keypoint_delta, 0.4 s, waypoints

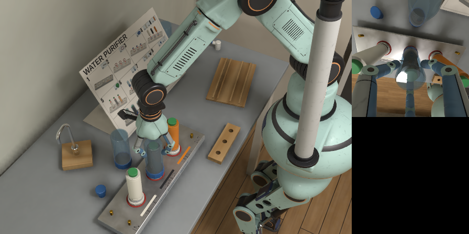R -71 1021 781, 0 100 0, 77 0 64, 51, tips 0 -34 146, 29 17 146, -29 16 146. Base. Camera 1189, 0 75 66, 100 0 0

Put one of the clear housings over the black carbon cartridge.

R499499501499501494502501504t500498500i502501500m498501500 B500500500
